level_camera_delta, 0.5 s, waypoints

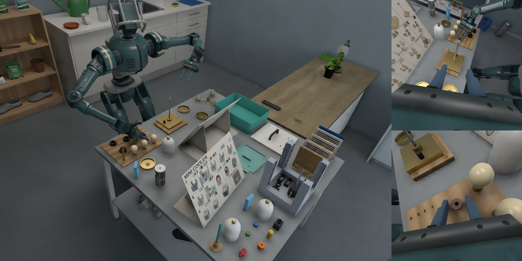R -235 1167 1326, 62 71 35, 48 2 -88, 39. L -4 905 1659, -41 64 -64, -84 0 54, 45. Base. Camera 1193, 5 63 77, 100 -8 0

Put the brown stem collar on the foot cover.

R500501500500500500463 L500500500500500500500 B500500500
